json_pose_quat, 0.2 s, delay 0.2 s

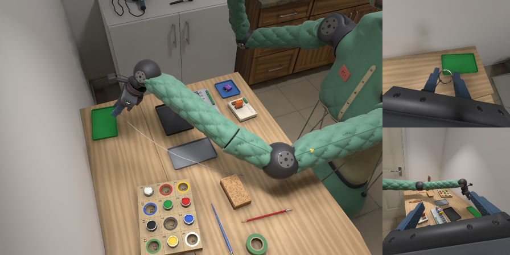R 565 -405 1226, 49 87 -7, 81 -43 41, 110. L 1075 -106 990, 61 -18 -77, -32 -94 -4, 34. Camera 1027 702 1758, -18 -63 -75, -96 29 -1
{"right": {"position": [0.565, -0.405, 1.226], "rotation": [0.212, -0.542, -0.492, -0.648], "gripper": 0.110}, "left": {"position": [1.075, -0.106, 0.990], "rotation": [0.036, 0.928, -0.162, 0.334], "gripper": 0.034}}

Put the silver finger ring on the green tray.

{"right": {"rotation": [0.212, -0.541, -0.492, -0.648]}, "left": {"position": [1.119, -0.153, 0.922], "rotation": [0.045, 0.933, -0.134, 0.332], "gripper": 0.028}}
